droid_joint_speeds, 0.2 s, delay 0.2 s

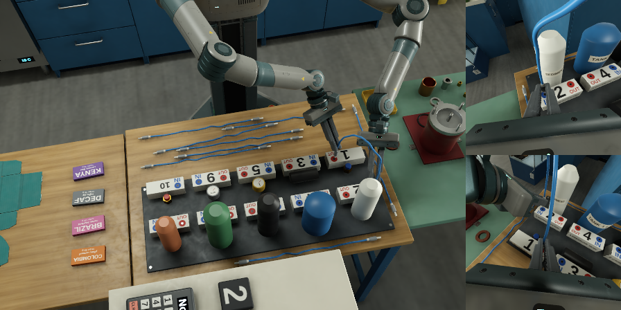R joints 87 -14 -117 81 46 -57 94, 637 266 924, 58 28 -77, 42 -91 -1, 5. L joints 70 55 -97 89 33 -25 57, 783 360 902, 74 -20 -64, -25 -97 0, 12. Torso joints 794. Base. Camera 1499 -174 2326, -54 5 -84, 16 99 -5

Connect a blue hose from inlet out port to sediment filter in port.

[-0.04, -0.01, -0.03, -0.01, -0.06, -0.02, 0.02, 1.00, -0.08, -0.03, 0.04, -0.05, -0.07, 0.03, 0.03, 1.00, 0.000, 0.000, 0.000, 0.00]
